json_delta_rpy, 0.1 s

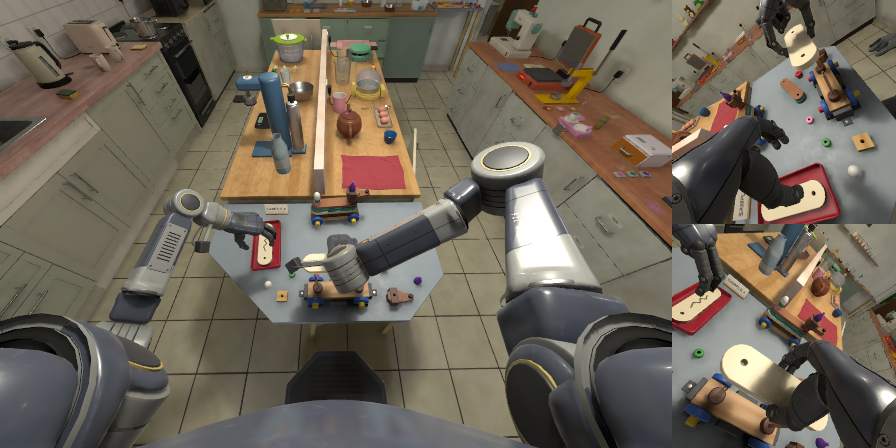R 388 1 216, 1 0 -100, 100 4 1, 49, tips 16 15 124, 24 79 125, 7 79 125, -10 43 56, -22 42 51. L 464 244 184, 0 0 -100, -27 96 0, 61, tips 15 -9 124, 24 -84 125, 6 -85 125, -10 -40 66, -22 -39 59. Base. Head 0 54. Camera 107 1 795, 58 0 -82, 0 -100 0

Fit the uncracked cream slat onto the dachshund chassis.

{"right": {"position": {"x": -4.7, "y": -1.2, "z": -2.2}, "rotation": {"roll": 0.1, "pitch": 0.1, "yaw": -0.4}, "grip": 0.36}, "left": {"grip": 0.64}}
